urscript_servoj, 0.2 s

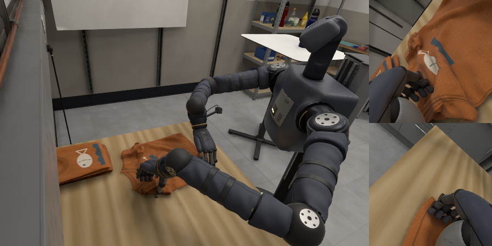R joints 70 10 -77 93 94 -71 -41, 400 117 16, 0 0 -100, -45 89 0, 64, tips 15 7 125, 21 86 125, 4 86 125, -12 86 121, -27 87 110. L joints 64 58 -62 93 89 -59 -39, 589 275 29, 18 9 -98, -45 89 0, 58, tips 15 -10 125, 21 -83 125, 4 -83 125, -13 -83 122, -28 -85 109. Torso joints 549. Base. Camera 545 794 637, -5 -83 -55, -99 0 11
servoj([1.2278, 0.1821, -1.3384, 1.6177, 1.6476, -1.2398, -0.7096]) # right
rq_move(84) # right
set_thumb([0.015, 0.007, 0.125]) # right
set_index([0.021, 0.086, 0.125]) # right
set_middle([0.004, 0.086, 0.125]) # right
set_ring([-0.012, 0.086, 0.121]) # right
set_little([-0.027, 0.087, 0.110]) # right
servoj([1.1185, 1.0199, -1.0864, 1.6227, 1.5599, -1.0297, -0.6837]) # left
rq_move(101) # left
set_thumb([0.015, -0.010, 0.125]) # left
set_index([0.021, -0.083, 0.125]) # left
set_middle([0.004, -0.083, 0.125]) # left
set_ring([-0.013, -0.083, 0.122]) # left
set_little([-0.028, -0.085, 0.109]) # left
set_torso([0.549])
set_base([0.000, 0.000, 0.0000])

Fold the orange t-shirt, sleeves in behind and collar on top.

servoj([1.2265, 0.1818, -1.3397, 1.6153, 1.6469, -1.2396, -0.7116]) # right
rq_move(136) # right
set_thumb([0.016, 0.023, 0.124]) # right
set_index([0.021, 0.077, 0.125]) # right
set_middle([0.004, 0.081, 0.125]) # right
set_ring([-0.012, 0.081, 0.121]) # right
set_little([-0.028, 0.082, 0.110]) # right
servoj([1.1188, 1.0193, -1.0858, 1.6210, 1.5602, -1.0307, -0.6847]) # left
set_thumb([0.015, -0.010, 0.124]) # left
set_index([0.020, -0.083, 0.125]) # left
set_little([-0.027, -0.086, 0.109]) # left
set_base([0.000, 0.000, 0.0006])
